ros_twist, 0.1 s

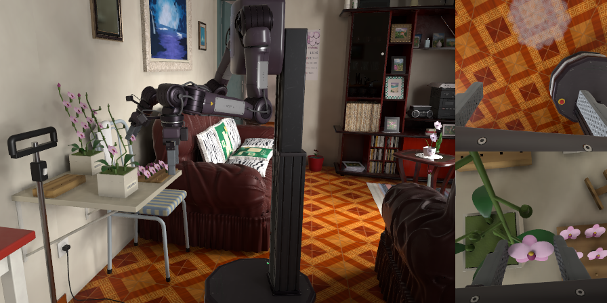R 576 -114 237, 48 -13 -87, -27 -96 0, 52. L 342 439 252, 0 0 -100, 0 -100 0, 110. Base. Camera 246 1493 542, -6 -97 -23, -100 6 0

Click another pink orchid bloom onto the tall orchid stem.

right_twist: {linear: {x: -0.046, y: 0.009, z: 0.082}, angular: {x: 0.00, y: 0.00, z: 0.00}}
right_gripper: {position: 0.052}
left_twist: {linear: {x: 0.000, y: 0.000, z: 0.000}, angular: {x: 0.00, y: 0.00, z: 0.00}}
left_gripper: {position: 0.110}
cmd_vel: {linear: {x: 0.000, y: 0.000}, angular: {z: 0.00}}
